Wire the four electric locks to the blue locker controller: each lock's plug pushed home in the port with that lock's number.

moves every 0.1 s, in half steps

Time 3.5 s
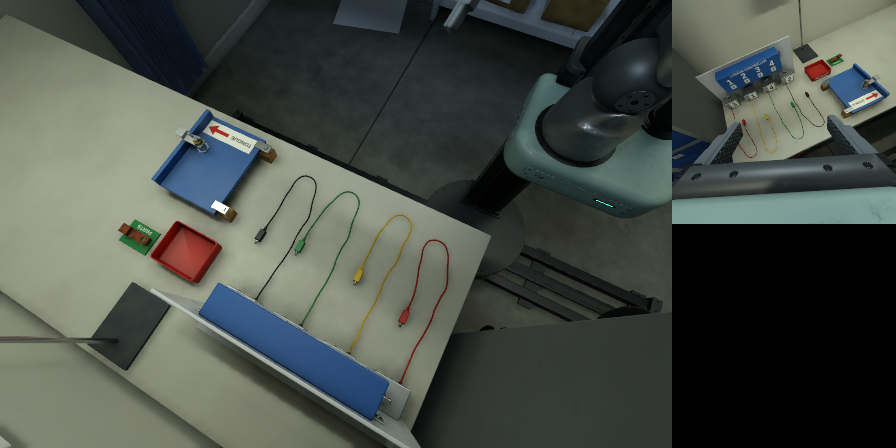C570 R520578354447563443434512574110e634522355

R500500500500500500491
R494506489496498499500
R486516472492492500483
R476530450486488499500
R471540428480484498491
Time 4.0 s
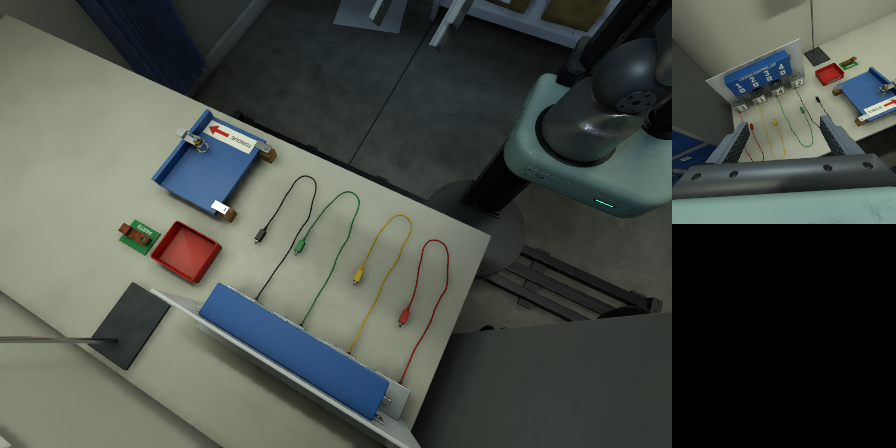C570 R518582347451559436430517570091e628521357

R470550413478482497500
R473556410478484497490
R476558413480488496500
R482562414485490495491
R486564413487490495500
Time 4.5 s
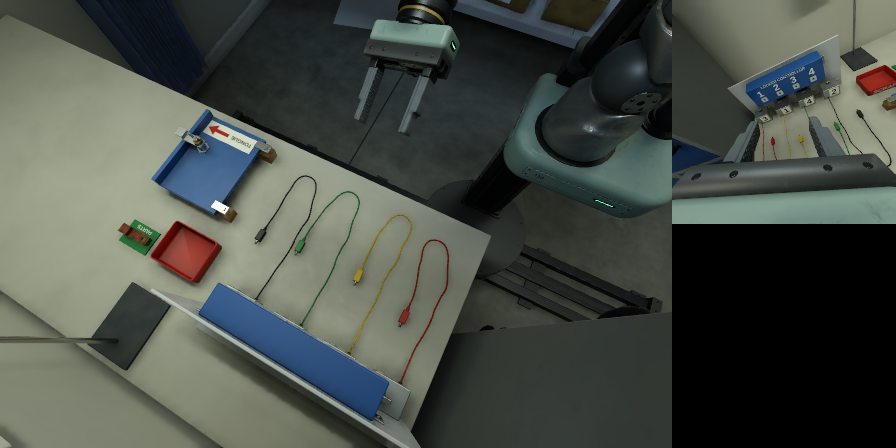C570 R510600320464547419422533553063e608522360

R492566414491492496491
R497572420495494495500
R503574421497496495490
R509576424498496498500
R514580427502496498491
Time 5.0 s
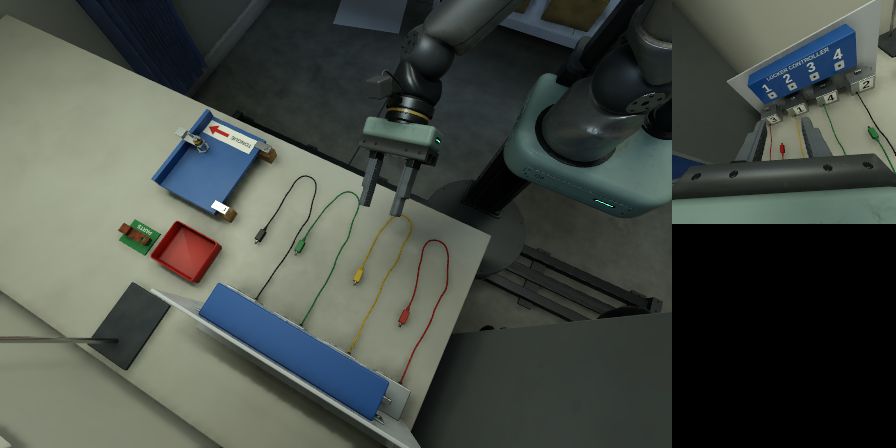C570 R510618300470545415421538548044e590526357

R518582430506498499500e442522485
R523584435508498500491e445524482
R527586442512498503500
R531590443516496503500
R536592451519496506500
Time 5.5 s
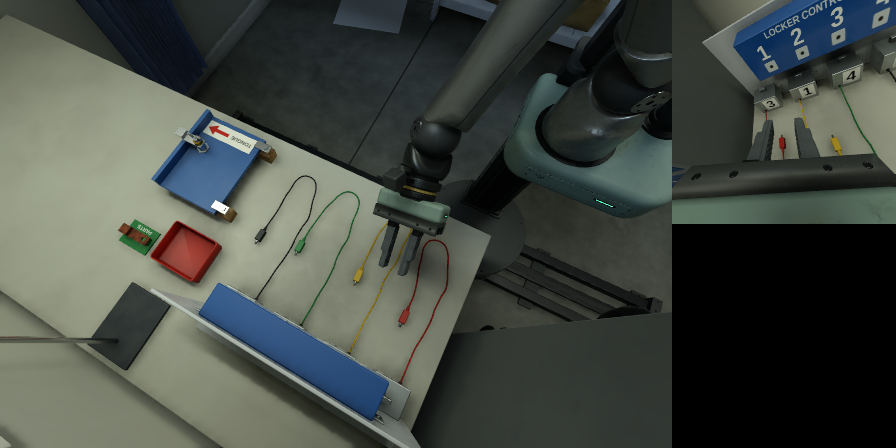C570 R518645281472553420418531549026e574534349

R538592457522496511500
R541588462525496516500
R541584470526494520500
R535568481524494522500
R527550490520494519500
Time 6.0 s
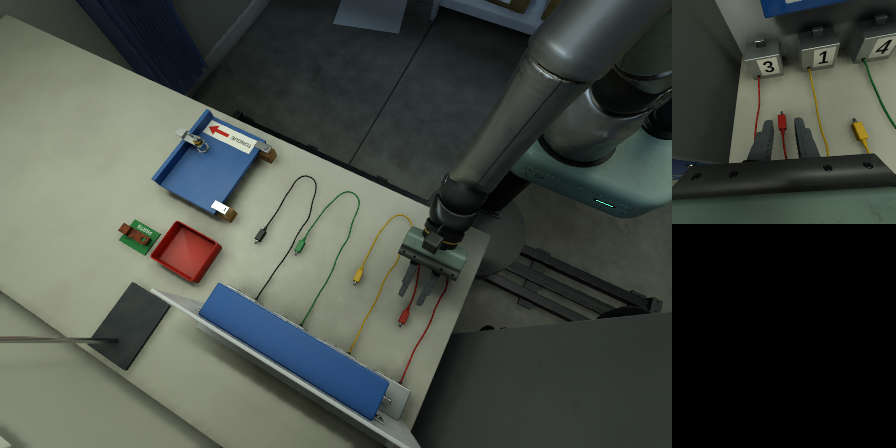C570 R529667272466565432413506549026e568542331

R515528495513496513500
hold
R500500500
hold
hold
hold
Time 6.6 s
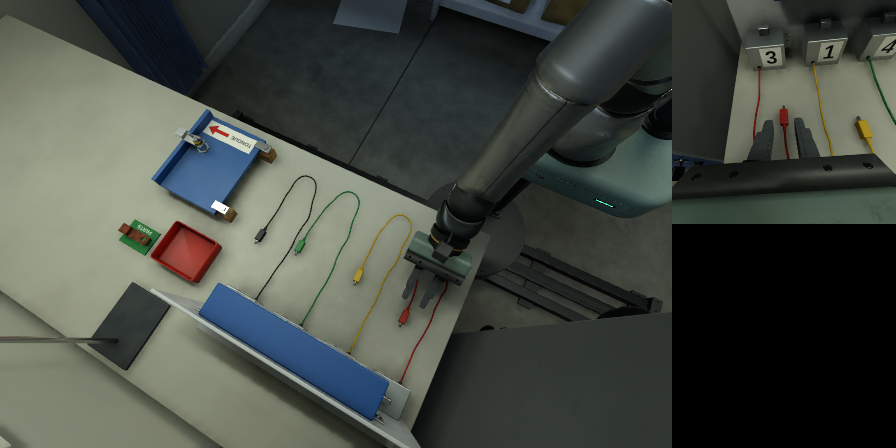C570 R530670272464566434412500548026e569543325

R495510487500502500500
R487522475
R484534470500502500500
R486538472500504500500
R490534479
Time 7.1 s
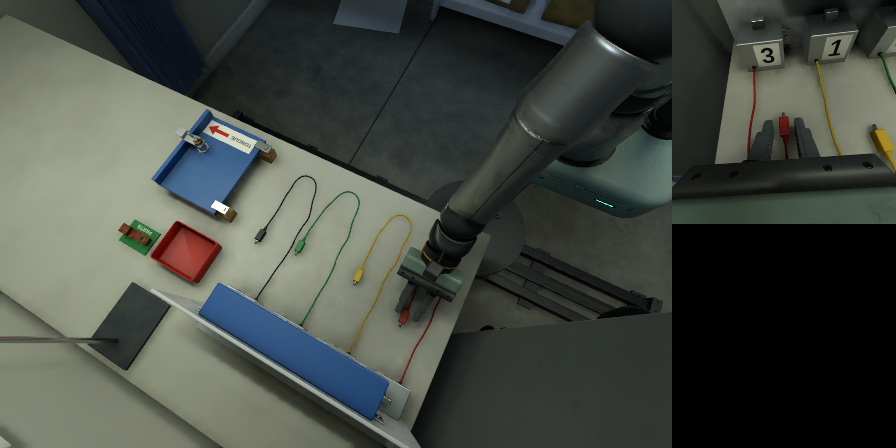C570 R527677265463567435413500550026e565550319

R494524489
R497514497
R500504498
hold
R500500500500500500474
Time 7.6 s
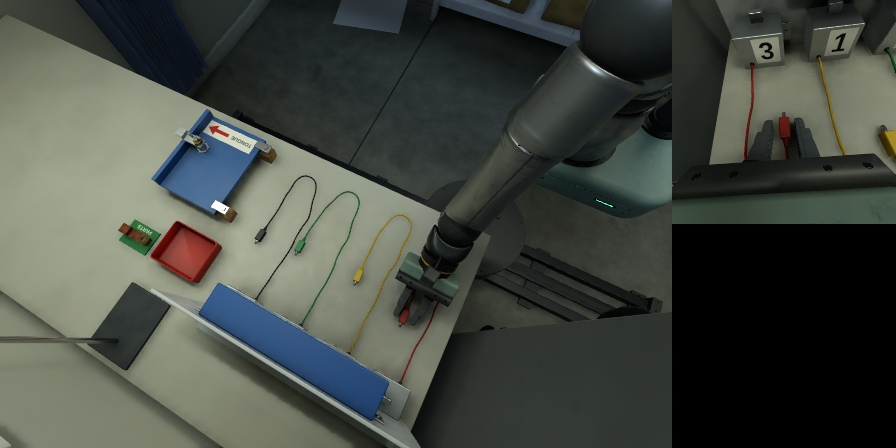C570 R526680264463567435413500550026e563553316

hold
hold
hold
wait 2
R489484502
R479468503
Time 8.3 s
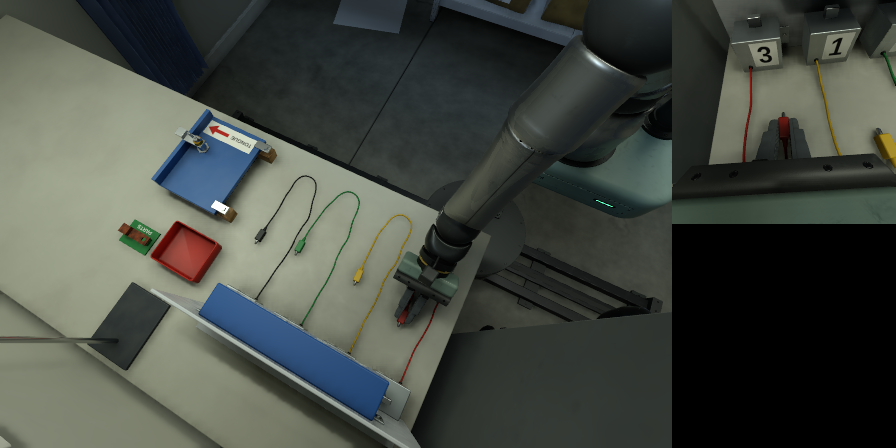C570 R525677265463567435413500550013e564552317

R462452506e506470546
R445442508500498500500
R430438513
R421440515500498500500
R415446516
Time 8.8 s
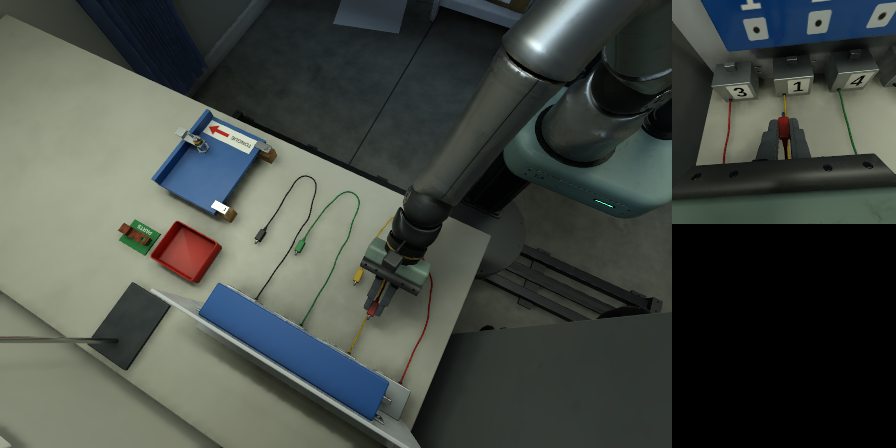C570 R509663267463567435413500549013e564544332

R413450515500498500500
R411450511
R410452507
R414456499
R426462494
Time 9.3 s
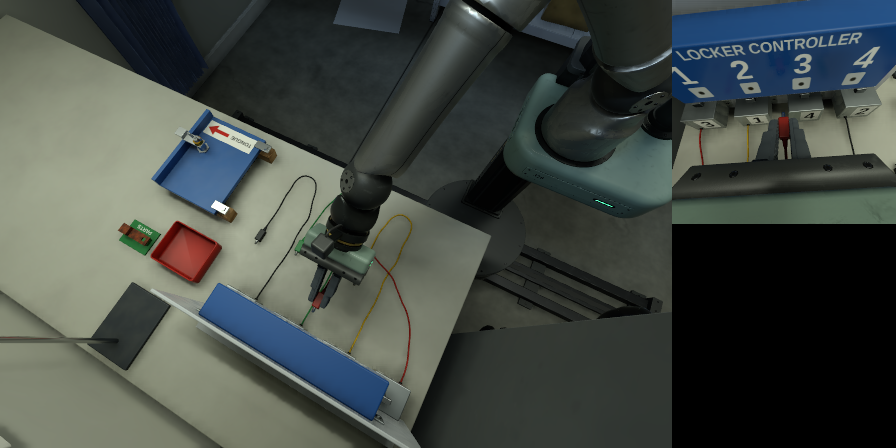C570 R484650269464567435412500548013e557547346

R444472492
R463482490
R483492494
R496498499
hold
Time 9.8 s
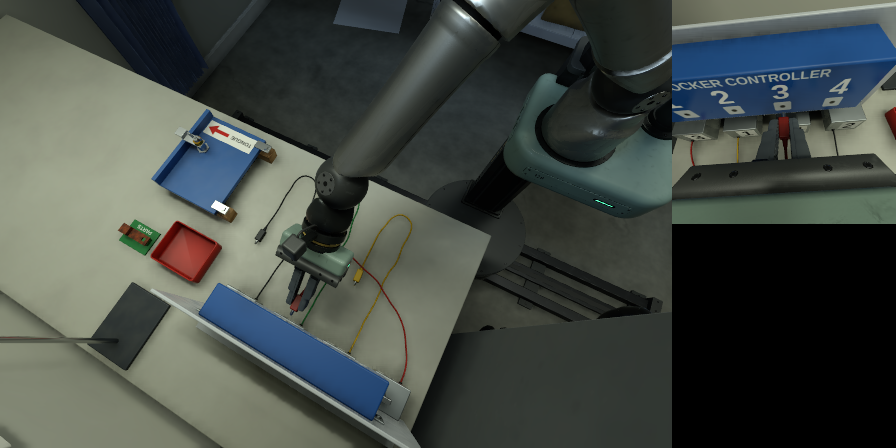C570 R475645268464567435412500548013e556548343

hold
R497500493
R496500489
R495502487
R492500488
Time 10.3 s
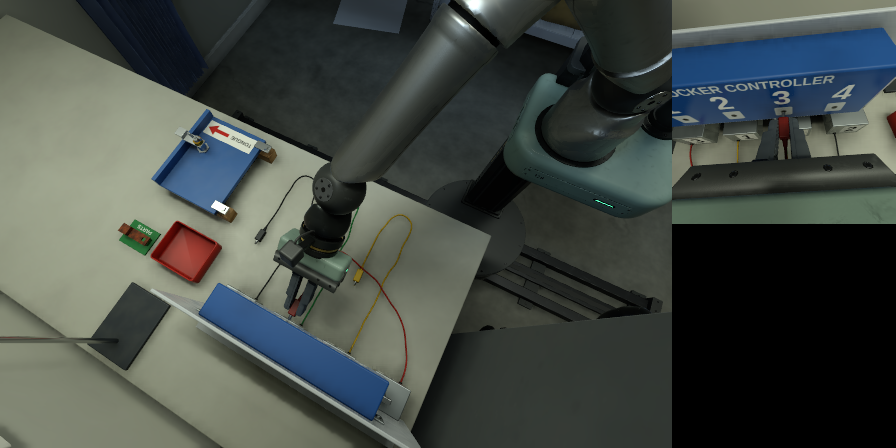C570 R474646266464567435412500548013e555549341

R493500486
R493498484
R492500482
R490500481
R491500484
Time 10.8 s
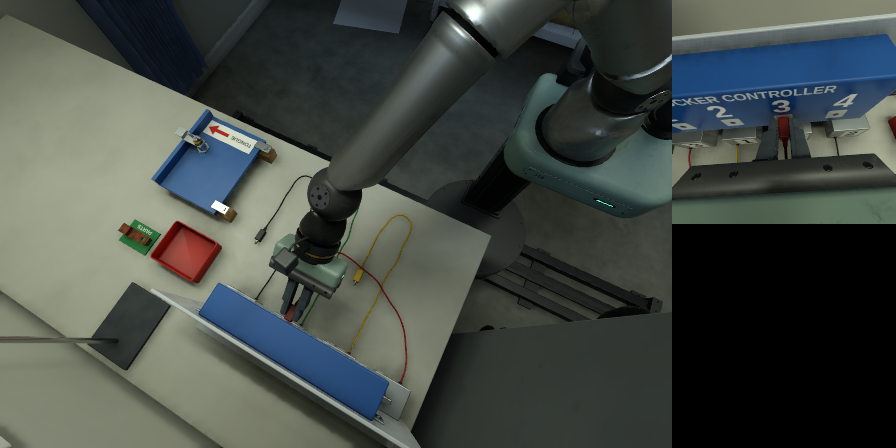C570 R473645264464567435412500548013e555550338

R490500481
hold
R491500484
R496500491
R500500500
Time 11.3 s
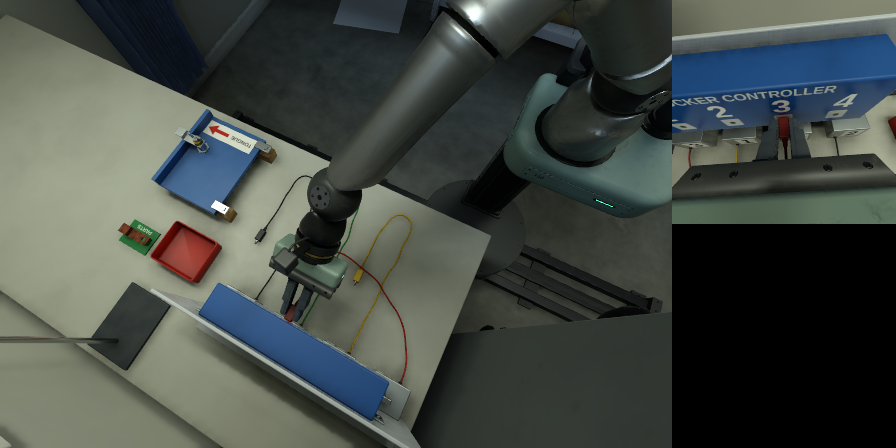C570 R473645264464568435412500548013e555550338

R502500500
hold
R502500500
hold
R502500500500498500513
hold
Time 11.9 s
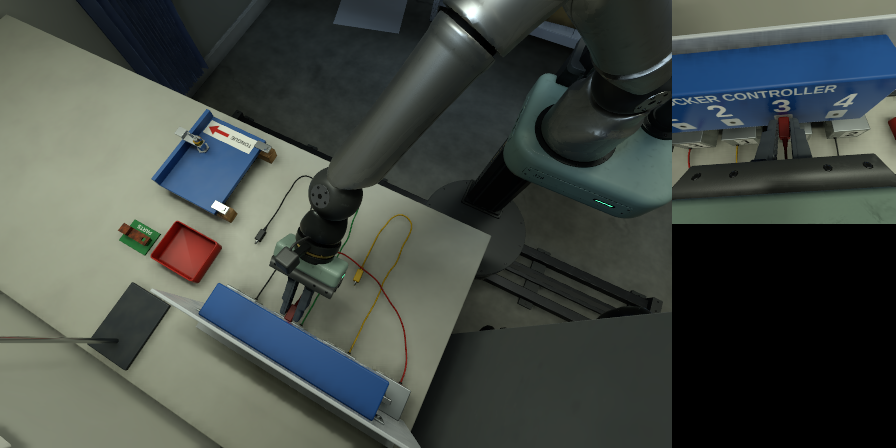C570 R473645264464567435412500548026e555550340

hold
R500500502
R501498504
R506484510
R515470518
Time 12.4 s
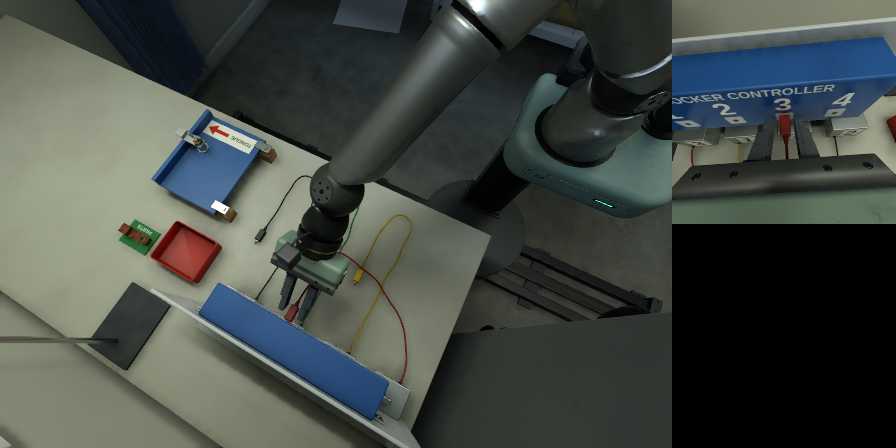C570 R475643265464567435412500548026e556549340

R528464531500498500500
R542470542
R557490547500496500500
R567516548
R569542542500496498500
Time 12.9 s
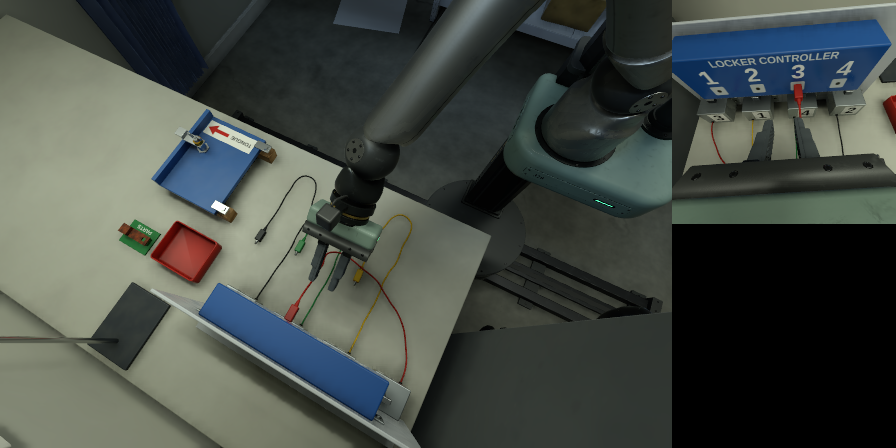C570 R489641277466567434411500546026e565540349

R564562535500496498500
R554576533500496500500
R546582535502496500500
R537582537502496500500
R531574534500496500500
